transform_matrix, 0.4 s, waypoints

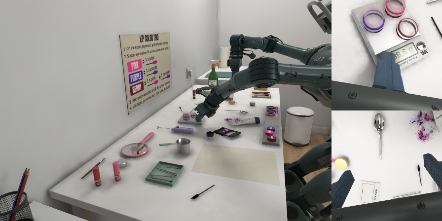R 467 -109 191, 0 0 -100, 0 100 0, 110. L 613 110 31, 56 -33 -76, -50 -87 0, 0. Base. Camera 296 1169 458, 40 -86 -32, -91 -41 -5
right matrix: -1.000 0.000 0.001 0.467 0.000 1.000 0.001 -0.109 -0.001 0.001 -1.000 0.191; gripper: 0.110
left matrix: 0.661 -0.498 0.561 0.613 -0.377 -0.867 -0.325 0.110 0.649 0.004 -0.761 0.031; gripper: 0.000
base: 0.000 0.000 0.000

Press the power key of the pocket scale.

right matrix: -1.000 0.000 0.000 0.468 0.000 1.000 0.001 -0.109 0.000 0.001 -1.000 0.190
left matrix: 0.665 -0.498 0.557 0.613 -0.379 -0.867 -0.324 0.110 0.644 0.004 -0.765 0.031
